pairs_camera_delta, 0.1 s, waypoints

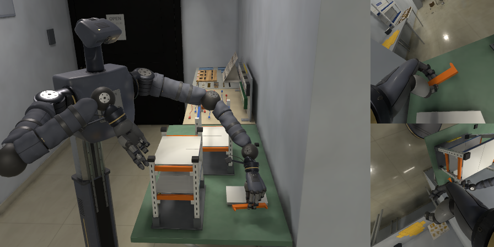R -134 115 1020, 59 68 -42, 11 46 88, 40, tips 15 19 124, 24 74 125, 6 74 126, -10 40 66, -21 39 60. L 273 343 1417, -6 94 33, -19 -34 92, 15, tips 15 -31 124, 23 -61 125, 6 -61 125, -10 -42 56, -22 -42 51. Base. Camera 903, -4 -93 -36

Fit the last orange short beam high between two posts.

R: position x=+0 y=-1 z=+1 rotation rx=+0.0 ry=+0.0 rz=-0.1 grip=+1 thumb thumb_x=+0 thumb_y=+0 thumb_z=+0 index index_x=+0 index_y=+0 index_z=+0 middle middle_x=+0 middle_y=+1 middle_z=+0 ring ring_x=+0 ring_y=+0 ring_z=-1 little little_x=-1 little_y=+0 little_z=+0 | L: position x=-23 y=-51 z=-31 rotation rx=-3.2 ry=-11.1 rz=+13.2 grip=-14 thumb thumb_x=+2 thumb_y=-16 thumb_z=-5 index index_x=-1 index_y=+9 index_z=-3 middle middle_x=+0 middle_y=+8 middle_z=-3 ring ring_x=-1 ring_y=-1 ring_z=-1 little little_x=+0 little_y=-1 little_z=-1 | base forward=+0 left=+0 turn_left=+0.0
